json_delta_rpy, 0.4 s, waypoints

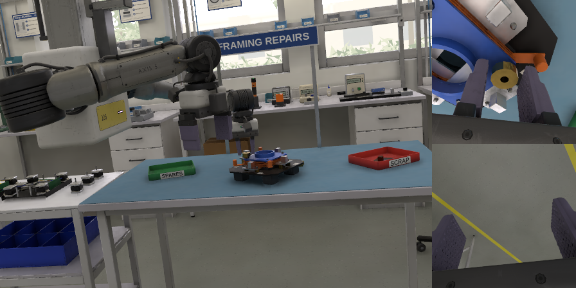R 470 -400 257, 0 0 -100, 47 88 0, 94. L 456 215 102, 0 0 -100, -100 -8 0, 34. Base. Camera 679 -1313 412, -20 96 -18, 98 19 -12

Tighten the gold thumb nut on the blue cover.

{"right": {"position": {"x": -0.5, "y": -0.5, "z": 0.2}, "rotation": {"roll": -0.1, "pitch": -0.1, "yaw": 0.5}}, "left": {"position": {"x": -0.5, "y": -0.8, "z": 0.1}, "rotation": {"roll": 0.0, "pitch": -0.1, "yaw": -0.4}, "grip": 0.00}, "base": {"forward": -0.6, "left": 0.0, "turn_left": 0.0}}
